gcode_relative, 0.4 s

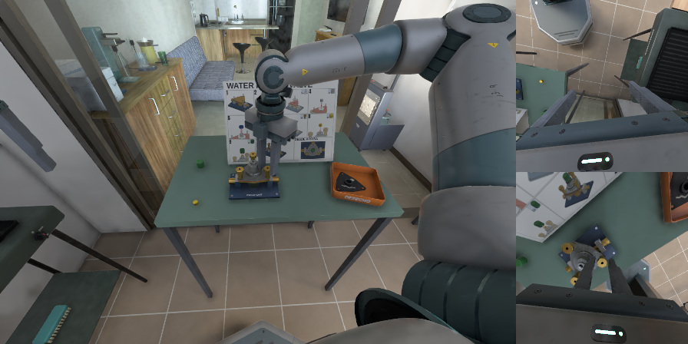R 505 -215 105, 0 0 -100, -90 -44 0, 32. L 542 315 236, 0 0 -100, 0 100 0, 128. Camera 132 -31 468, 68 -28 -68, -38 -93 0

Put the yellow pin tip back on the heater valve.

T1 G91 G1 X-0.1 Y0.1 Z9.3 A0.0 B0.1 C1.6 S32.3
T2 G91 G1 X0.0 Y0.4 Z-0.1
